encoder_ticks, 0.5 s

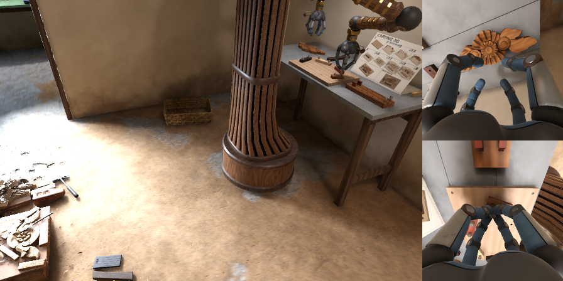R joints 57 74 -122 129 56 -77 -55, 445 -189 99, 0 1 -100, -72 70 0, 11, tips 0 -14 179, 15 0 179, 0 16 180, -16 0 179. L joints 64 65 -91 90 65 -89 -37, 686 434 142, 0 0 -100, -44 90 0, 62, tips 0 41 179, 41 0 179, 0 -41 179, -41 0 178. Torso joints 464. Base. Camera -1059 -1568 808, 31 75 -58, 93 -37 1
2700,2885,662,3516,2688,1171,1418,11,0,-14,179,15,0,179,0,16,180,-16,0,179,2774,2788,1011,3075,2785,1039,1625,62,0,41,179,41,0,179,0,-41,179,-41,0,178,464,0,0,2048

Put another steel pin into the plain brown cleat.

2699,2860,627,3478,2652,1197,1407,0,0,-8,176,6,0,174,0,6,174,-7,0,174,2774,2788,1011,3075,2785,1039,1626,62,0,41,179,41,0,179,1,-41,179,-40,0,178,464,0,0,2048
